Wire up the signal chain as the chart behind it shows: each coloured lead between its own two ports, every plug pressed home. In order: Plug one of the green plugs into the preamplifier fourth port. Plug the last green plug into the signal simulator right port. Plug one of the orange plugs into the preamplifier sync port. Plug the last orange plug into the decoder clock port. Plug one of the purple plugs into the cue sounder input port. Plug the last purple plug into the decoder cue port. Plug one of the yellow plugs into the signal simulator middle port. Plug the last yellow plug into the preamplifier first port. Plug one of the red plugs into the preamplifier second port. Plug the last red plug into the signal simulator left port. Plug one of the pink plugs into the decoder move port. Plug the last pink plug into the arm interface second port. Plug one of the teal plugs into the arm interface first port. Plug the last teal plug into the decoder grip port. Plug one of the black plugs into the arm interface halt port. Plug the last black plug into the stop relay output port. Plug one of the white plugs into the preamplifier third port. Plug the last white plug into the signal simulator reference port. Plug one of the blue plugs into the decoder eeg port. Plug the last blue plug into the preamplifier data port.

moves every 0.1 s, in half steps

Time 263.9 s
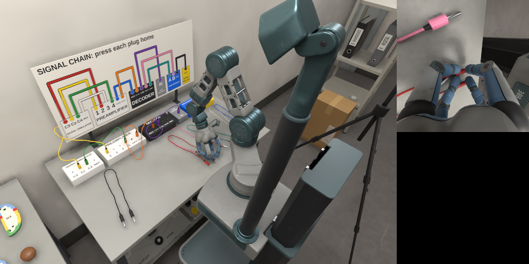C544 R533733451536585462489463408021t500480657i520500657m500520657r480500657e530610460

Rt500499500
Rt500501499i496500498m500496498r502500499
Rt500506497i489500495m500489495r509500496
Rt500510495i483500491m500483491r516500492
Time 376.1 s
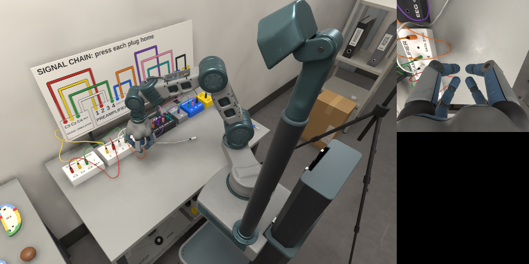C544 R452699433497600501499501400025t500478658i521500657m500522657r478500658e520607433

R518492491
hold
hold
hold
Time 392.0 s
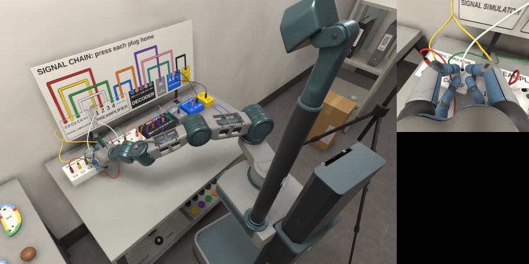C544 R398719432431563536572554544024t500478658i521500658m500521657r479500658e508657419

R487480505471500445500t500506500i494500500m500495500r505500500
R487482505472502449500t500505500m500495500e422484512
R491486504474502456500t500505500i494500500m500494500r506500500e422510504
R496494501485500472500t500506500i494500500m500495500r506500500
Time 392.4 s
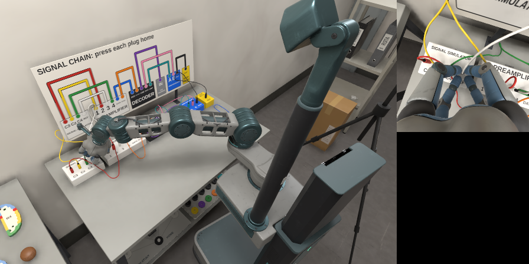C544 R396716432460589521588532534014t500484658i516500658m500517658r483500658e492653422

Ri494500500m500495500r506500500
Rt500506500i496500500m500494500r506500500
R502502500t500500499i499500499m500494500r506500499
Rm500494500r507500499
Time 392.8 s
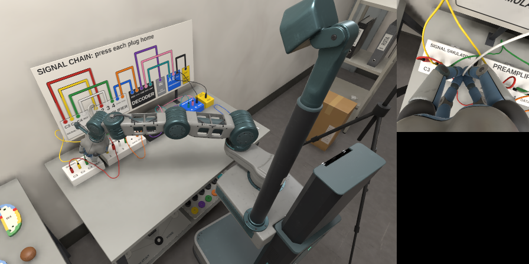C544 R396716432464591519590529534006t500487659i514500659m500512658r489500659e490653422

R500504500t500509496i487500494m500490494r511500494
R500510502t500512495i483500492m500488492r513500492
R500516502t500509497i488500495m500492495r508500495
R502522500i488500494m500493496r508500495
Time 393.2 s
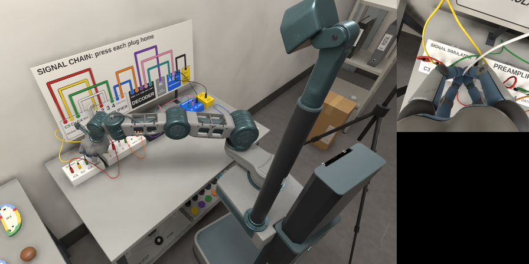C544 R396716432463591519589529534002t500488658i513500659m500509657r492500657e490653422

R504530501t500509496i487500493m500492495r509500495
R504536503498500498500t500510495i485500493m500490495r511500494
R504540503t500511494i484500491m500489494r512500493
R504540501
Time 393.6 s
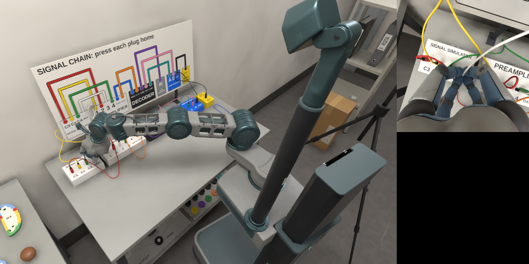C544 R396717432462591518589531534001t500488658i513500658m500509656r492500657e491654422

Rt500512494i482500490m500487493r514500492
Rt500513493i481500489m500486492r516500491
Rt500514493i479500489m500485492r516500491
Rt500514492i478500488m500484491r517500490
R502522500501500496500t500512494i482500490m500487493r514500492
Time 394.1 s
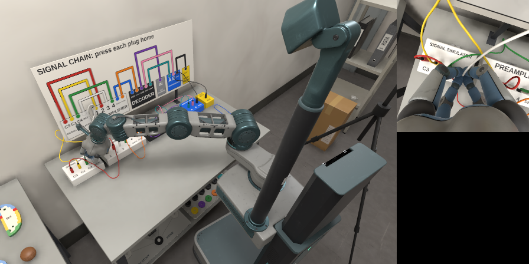C544 R396718432462591518589531533001t500488658i512500658m500509656r492500657e491654422

R502506500500500498500t500502497i493500495m500498497r503500497
R502498500500500500500t500493499i505500498m500509500r491500500
R500494500t500491500i509500499m500513502r487500501
R502490498t500491501i509500500m500512503r487500502
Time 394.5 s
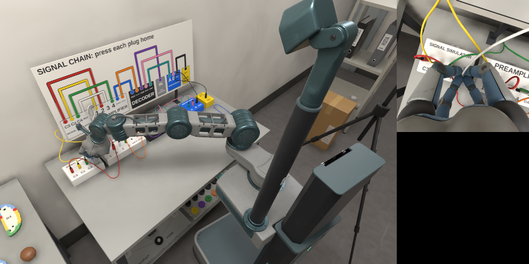C544 R396717432462591519589530534013t500483657i517500657m500515656r485500657e492654422

R507486495m500507501r493500501
R520484492t500498500i502500500
R536478485m500501500
R557472479500502498500t500501500
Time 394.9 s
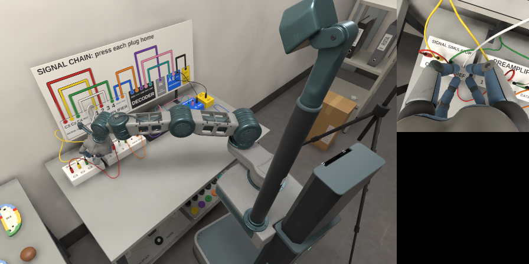C544 R400714430462590519589531534025t500478658i522500657m500522657r478500658e496651423

R580464478501504494500
R599470494504504489500
R610484521505506485500
R614496542506508481500
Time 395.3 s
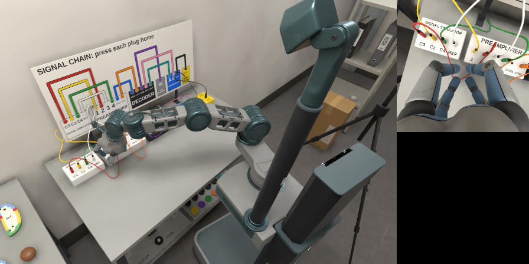C544 R420708429468592522592525532024t500478658i522500657m500522658r478500658e510642423

R616502553505510476500
R613506556503510474500e550476523
R612508560504510472500e545482521
R612508560502512472500
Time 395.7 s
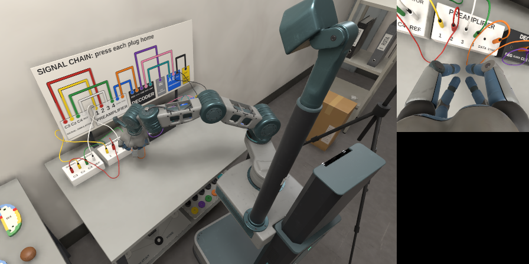C544 R444709441484595527596509526024t500479658i522500657m500522658r478500658e522636428

R613506558500512471500
R612508560496512469500
R610508562494512468500
R610508560492512470500
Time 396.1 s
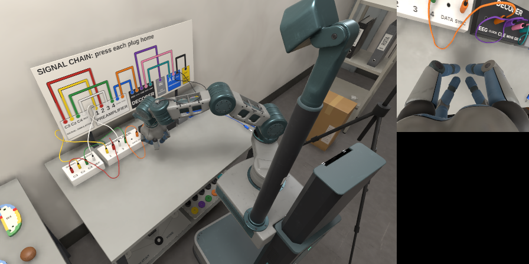C544 R468710453506597525598489518024t500479658i522500657m500522658r478500658e531631434

R612508560490512469500
R612506562486514470500
R611508564483514472500
R614508562481514474500
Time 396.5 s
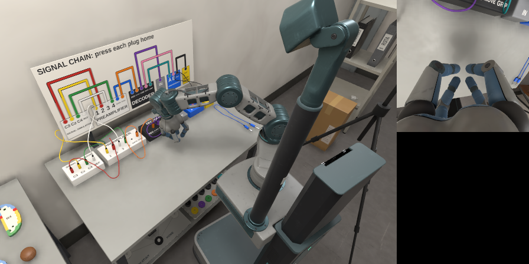C544 R492712465527595515595471511024t500479658i522500657m500522658r478500658e539628443

R614508560479514475500
R610508562478514479500
R609508563477514481500
R612506562475514483500
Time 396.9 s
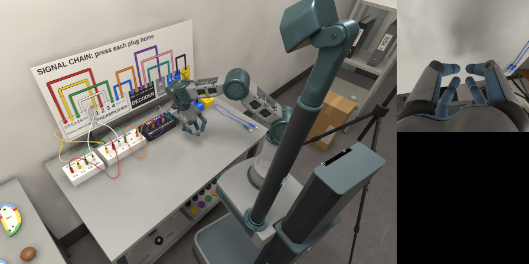C544 R516713477542591497591458507024t500479658i522500657m500522658r478500658e547627453

R612506560474516486500
R612508560474516488500
R614508560475514491500
R612508560477514493500
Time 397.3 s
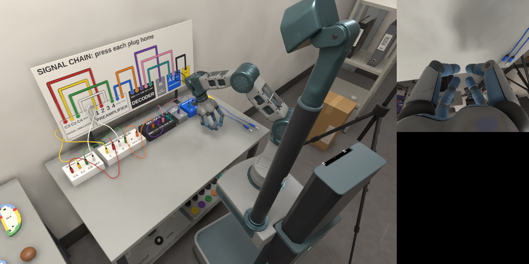C544 R540715489548584475588452506024t500479658i522500657m500522658r478500658e557627466

R612508560476514495500
R612510560478512496500
R610514560480512498500
R607518557484510499500
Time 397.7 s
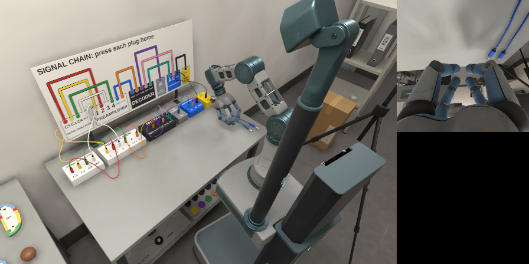C544 R564717501546578457587452505024t500479658i522500657m500522658r478500658e563627481

R603524554486508499500
R585524544490506498500
R565522534494502499500
R541516521498500498500
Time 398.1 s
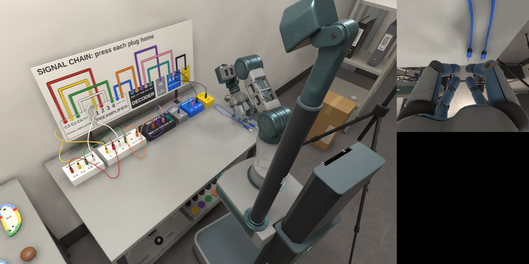C544 R582721511542574447588453505024t500479658i522500657m500522658r478500658e565632494

R518508510
hold
hold
hold
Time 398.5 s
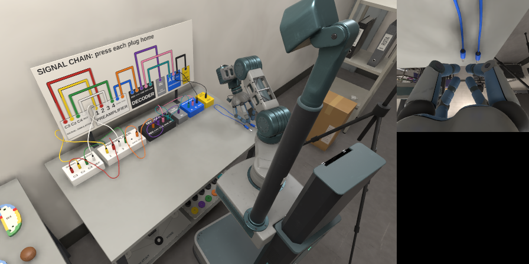C544 R585722512543573447588452505024t500479658i522500657m500522658r478500658e564633495

hold
R500516500
R500534500
R500542500
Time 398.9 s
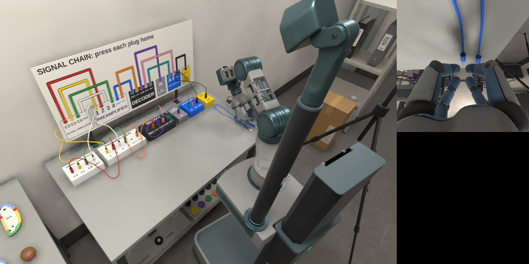C544 R585726512544573448587451505024t500479658i522500657m500522658r478500658e565635496

R500540502
R500534502
R500526502500500502500
R500514502
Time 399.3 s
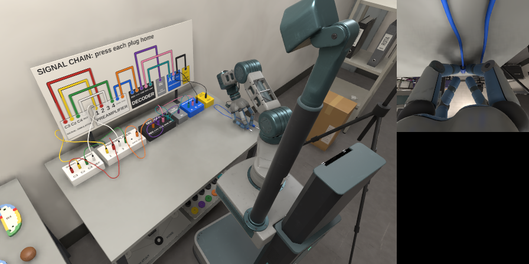C544 R585733512544573447587452505023t500480657i521500657m500522658r478500658e566639497

Rt500499500m500499499r501500499
Rt500504498i494500498m500492496r508500496
Rt500508496i488500494m500485493r515500493
Rt500513494i481500490m500479489r521500489
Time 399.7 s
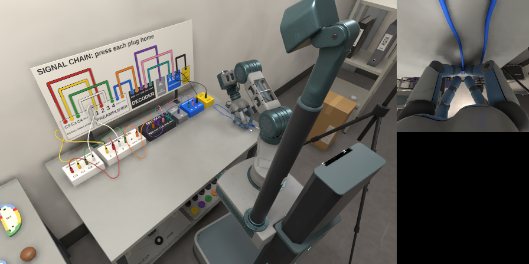C544 R585733512543573447588452505014t500482656i519500656m500515654r485500654e566639497

R502504500t500514493i480500489m500483490r517500490
Rt500513494i481500490m500489494r511500494
Rt500512495i482500491m500491495r509500495
Rt500511494i483500491r508500495
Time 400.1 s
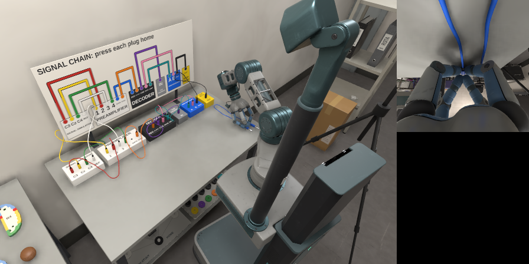C544 R585733512543573447588452505008t500483656i518500655m500510652r490500652e566639497

Rt500518489i473500483m500481487r518500487
Rt500525484i464500473m500472478r528500478
Rt500525484i463500473m500472478
hold
hold
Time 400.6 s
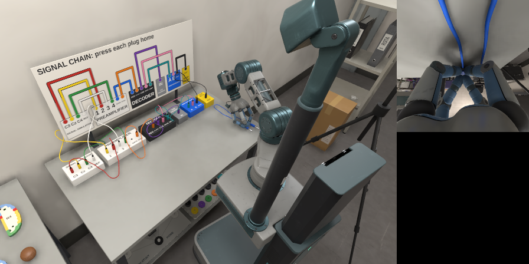C544 R585733512543573447588452505006t500484655i517500655m500508652r492500651e566639497

hold
R493482496t500521487i468500477m500477482r524500482
R479460492502500502500t500519489i471500481m500479485r521500486
R453442480509498508500t500516491i475500485m500483489r517500489e516444454
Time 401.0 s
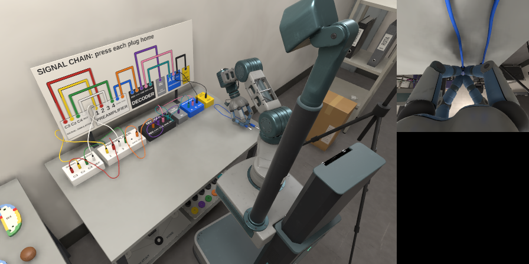C544 R581728511542575448588453505006t500484655i517500655m500509652r491500652e566636495

R433436470511496515500t500511495i482500491m500491495r509500495
R415434458516494520500t500506498i489500495m500497499r503500499
R401434453519494524500t500508496i486500493m500494497r506500497
R396434450521494529500t500511495i483500491m500491495r509500495
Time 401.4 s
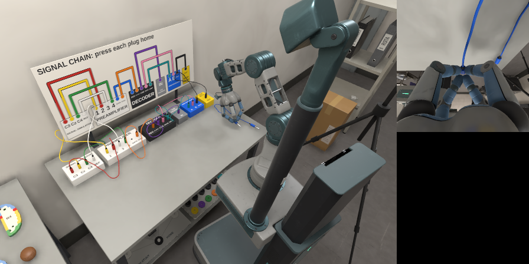C544 R562715503533586462594465504009t500483656i518500656m500510653r490500653e572620480

R396438450522494533500t500513494i480500490m500488493r512500493
R396440450523494535500t500514493i478500488m500486491r514500491
R396440450525492538500t500516492i476500486m500484490r516500490
R396440450526492540500
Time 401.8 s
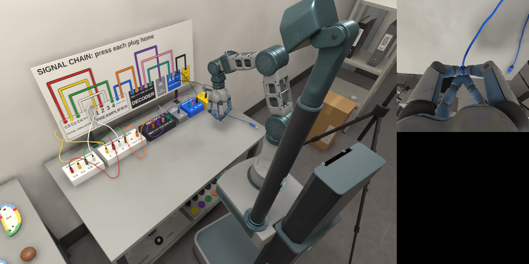C544 R540703493513597480599488506006t500484656i518500656m500509653r491500652e577607464

R396440450526492540500
R396440450528492541500
R396442450529490539500
R393448455529490539500
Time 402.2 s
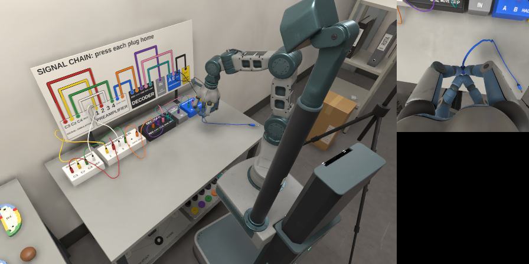C544 R517690483486599501598514513006t500484656i518500656m500509653r491500652e584600450

R387452462529490539500t500513494i479500489m500488493r512500493
R383462474529490539500t500511495i482500491m500491495r509500495
R379472483529490537500t500513493i479500489m500488493r512500493
R376484497528492534500t500515492i476500487m500485491r515500491
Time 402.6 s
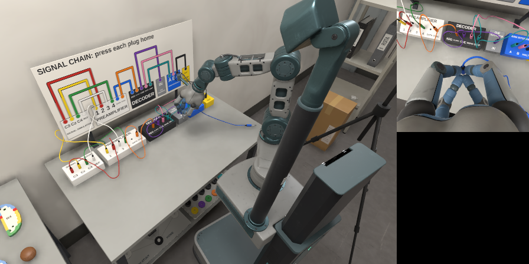C544 R492683478460590519590535525007t500484656i518500656m500510653r491500653e583599445

R374494509528492534500i475500486m500484490r516500490
R374504519526492532500
R377512524523492529500t500516491e418526512
R385530525519494526500
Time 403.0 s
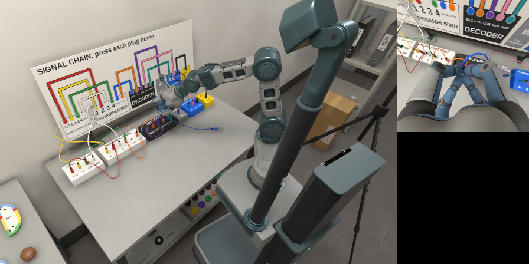C544 R465684482441575530580548537006t500484656i518500657m500509653r491500653e568602447

R401546523518496522500
R432558514513496515500
R466564507507498507500
R493556507503500505500
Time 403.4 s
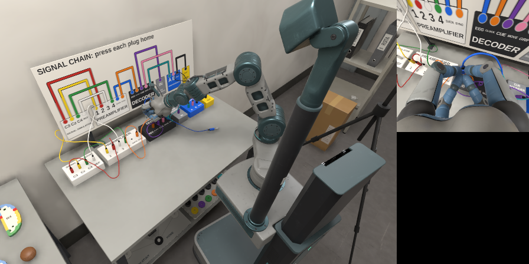C544 R452695485434568533575552542006t500484656i518500657m500509653r491500653e553609449

R501548504
R502542502t500513493i479500488m500487492r513500492
R502538502t500508496i486500493m500495497r505500497
R502538502t500506497i489500495m500498499r502500499
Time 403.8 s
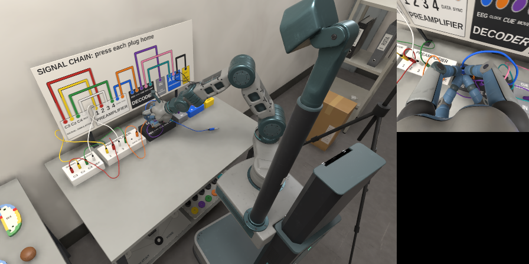C544 R452704485434567534574552542008t500484656i518500657m500510653r490500653e548612450

R502536500i489500495
R500534500t500507497
R500530500m500496498r504500498
R500528500
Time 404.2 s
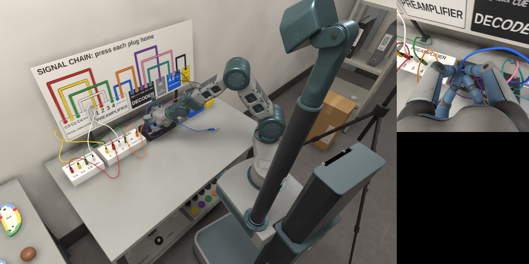C544 R453711485434567534574552542009t500483657i518500657m500511654r489500654e544615450

R500524500
R500516500
hold
hold
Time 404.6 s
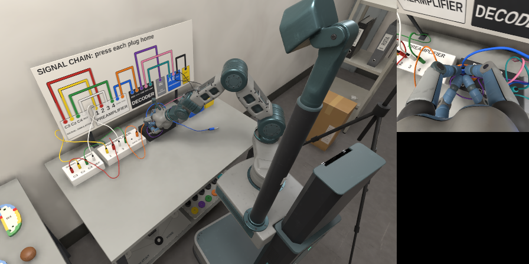C544 R453714485434567534574552542009t500483657i518500657m500511654r489500653e542617451

hold
hold
hold
hold
R500504498
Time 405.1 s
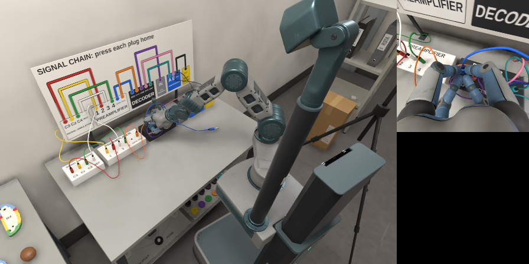C544 R453714485434567534574552542009t500483657i518500657m500511654r489500653e542617451

R503508496
R503512496
R500514500
R500510500
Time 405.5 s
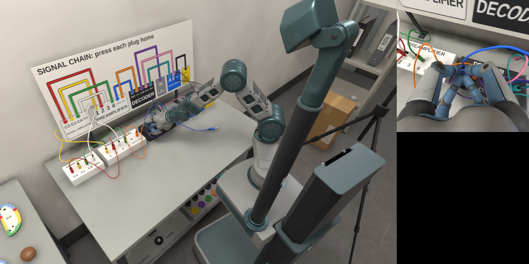C544 R453716485434567534574552542009t500483657i518500657m500511654r489500653e541618451

R500504500
hold
hold
hold
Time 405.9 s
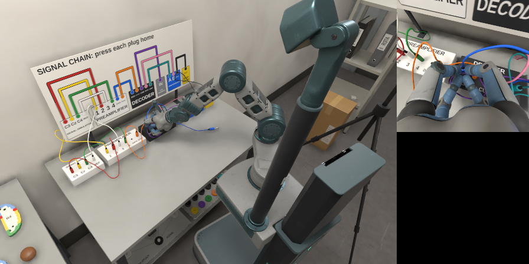C544 R453717485434567534574552542009t500483657i518500657m500511654r489500653e541618451

R498504500500500498500t500511495i483500491m500491495r509500495
R498510502498500498500t500513493i480500489m500488493r512500493
R498514502497500495500
R502516502497500493500t500514493i478500488m500486492r513500492
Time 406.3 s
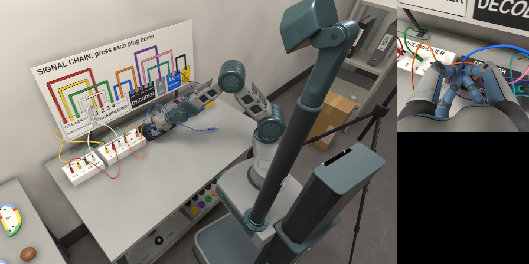C544 R452718485435568533575552542007t500484656i518500657m500510653r490500653e540619451

R502520500497500493500t500516491i474500484m500483489r517500489
R502524500495500493500t500519489i470500480m500479485r521500485
R502522500496500491500t500521487i466500477m500476482r524500482
R502524498494500489500t500522486i463500474m500473479r527500479
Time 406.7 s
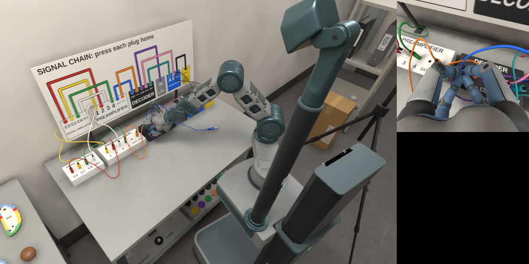C544 R452720485437571532577550541004t500486655i518500656m500509653r491500653e539619452

R502528498493500486500t500525483i460500469m500470475r530500475
R504532499493500486500t500525484
R504530499494500489500i461500470
R505528497496500491500r530500476
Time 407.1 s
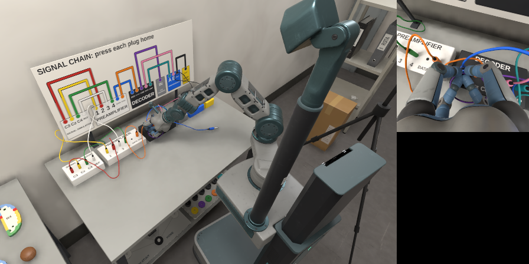C544 R452722485441575530579546539004t500486655i517500656m500508652r492500652e537620453

hold
hold
R502512498499500496500t500524484m500471476r529500476
R500500500500500500500t500518490i470500480m500479485r521500485
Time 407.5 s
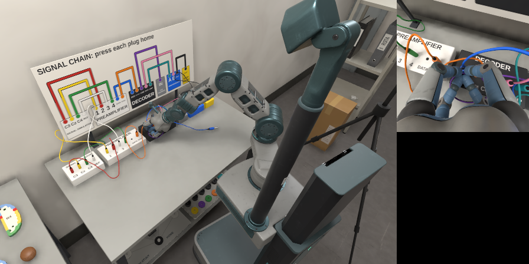C544 R452722485442575530580546539004t500486655i517500656m500508653r492500652e537620453

R500496500t500504498i488500494m500497498r503500498
R500492498t500494502i503500501m500511504r489500504
R503488496t500493502i504500501m500512504r488500504
R509484496t500493502i504500501m500510504r490500504
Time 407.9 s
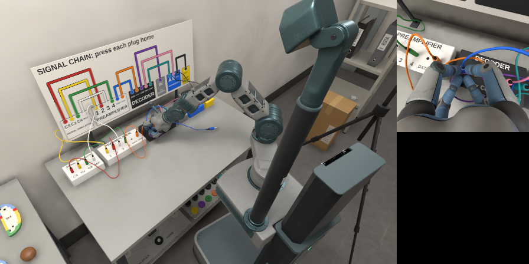C544 R453721485442575530580546539016t500481657i520500657m500516655r484500655e538619452

R523478488t500495502e532488492
R543478480500500498500t500499500e542478486
R566468477499496487500e556462487
R582466478497490475500i499500500
